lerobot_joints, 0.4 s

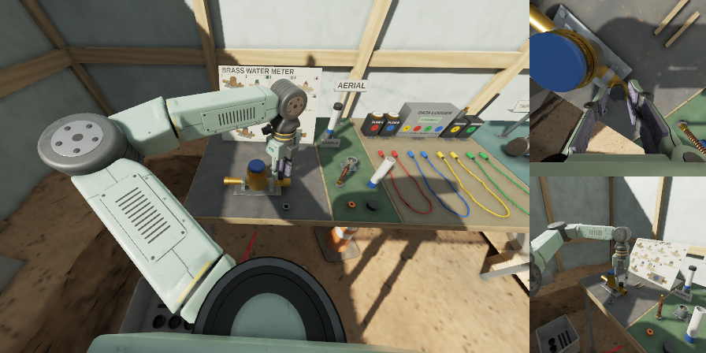R joints -59 108 81 120 70 88 -104, 627 -30 85, 0 0 -100, 66 -75 0, 32. Torso joints 618. Camera 233 3 521, 65 3 -76, 4 -100 0
{"j1.pos": -59.1, "j2.pos": 108.2, "j3.pos": 81.3, "j4.pos": 120.4, "j5.pos": 70.0, "j6.pos": 88.0, "j7.pos": -103.7, "grip.pos": 27, "t1.pos": 618.0}

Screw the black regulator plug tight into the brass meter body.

{"j1.pos": -59.3, "j2.pos": 109.5, "j3.pos": 81.9, "j4.pos": 120.7, "j5.pos": 69.2, "j6.pos": 86.8, "j7.pos": -146.8, "grip.pos": 27, "t1.pos": 618.0}
